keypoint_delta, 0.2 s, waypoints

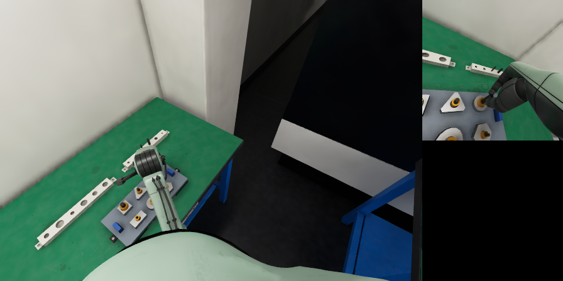R -254 706 420, -1 100 3, -42 -3 91, 0, tips 19 43 149, 21 71 151, 8 53 81, -13 50 72. Base. Camera 819, 0 77 63, 100 0 0

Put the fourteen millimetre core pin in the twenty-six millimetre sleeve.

R499525501500500502504500494t501506499i501494498m500500501r500499501 B500500500
